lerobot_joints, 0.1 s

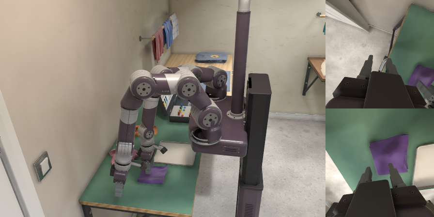R joints -45 71 -5 99 0 15 44, 352 106 84, 0 0 -100, 2 -100 0, 50. L joints 25 31 39 97 84 -1 -98, 411 354 158, 20 10 -98, 19 -98 -6, 40. Torso joints 901. Base. Camera -45 1204 1040, 24 -85 -47, -97 -24 -6
{"right_j1.pos": -45.3, "right_j2.pos": 70.6, "right_j3.pos": -4.7, "right_j4.pos": 98.8, "right_j5.pos": 0.1, "right_j6.pos": 15.4, "right_j7.pos": 43.8, "right_grip.pos": 53, "left_j1.pos": 24.8, "left_j2.pos": 30.7, "left_j3.pos": 39.2, "left_j4.pos": 97.3, "left_j5.pos": 84.0, "left_j6.pos": -0.6, "left_j7.pos": -98.4, "left_grip.pos": 42, "t1.pos": 901.0, "forward.pos": 0.0, "left.pos": 0.0, "turn_left.pos": 0.0}

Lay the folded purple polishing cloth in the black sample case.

{"right_j1.pos": -45.8, "right_j2.pos": 72.5, "right_j3.pos": -4.7, "right_j4.pos": 96.9, "right_j5.pos": -1.2, "right_j6.pos": 15.9, "right_j7.pos": 45.6, "right_grip.pos": 49, "left_j1.pos": 24.8, "left_j2.pos": 30.7, "left_j3.pos": 39.2, "left_j4.pos": 97.3, "left_j5.pos": 83.9, "left_j6.pos": -0.5, "left_j7.pos": -98.4, "left_grip.pos": 42, "t1.pos": 900.9, "forward.pos": 0.1, "left.pos": 0.0, "turn_left.pos": 0.0}
